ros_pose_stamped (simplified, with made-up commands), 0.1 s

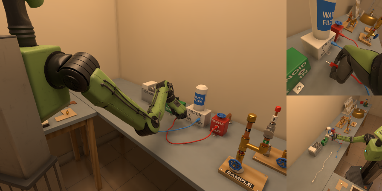R 511 -482 47, 30 3 -95, -37 -92 -14, 3, tips 18 34 106, 18 58 108, 7 45 63, -10 43 55. Base. Camera -377 -497 567, 89 24 -40, 26 -97 0
pose: {position: {x: 0.5111, y: -0.4821, z: 0.0469}, orientation: {x: -0.969, y: 0.195, z: -0.147, w: 0.043}}
gripper: {position: 0.0027}
thumb: {thumb_x: 0.0184, thumb_y: 0.0339, thumb_z: 0.1060}
index: {index_x: 0.0183, index_y: 0.0579, index_z: 0.1079}
middle: {middle_x: 0.0065, middle_y: 0.0453, middle_z: 0.0626}
ring: {ring_x: -0.0101, ring_y: 0.0433, ring_z: 0.0553}
base: {forward: 0.0000, left: 0.0000, turn_left: 0.000}

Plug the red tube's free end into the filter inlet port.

pose: {position: {x: 0.5064, y: -0.5086, z: 0.0459}, orientation: {x: -0.955, y: 0.258, z: -0.144, w: 0.033}}
gripper: {position: 0.0000}
thumb: {thumb_x: 0.0185, thumb_y: 0.0389, thumb_z: 0.1029}
index: {index_x: 0.0198, index_y: 0.0509, index_z: 0.1037}
middle: {middle_x: 0.0065, middle_y: 0.0454, middle_z: 0.0626}
ring: {ring_x: -0.0101, ring_y: 0.0433, ring_z: 0.0552}
base: {forward: -0.0001, left: 0.0000, turn_left: 0.000}
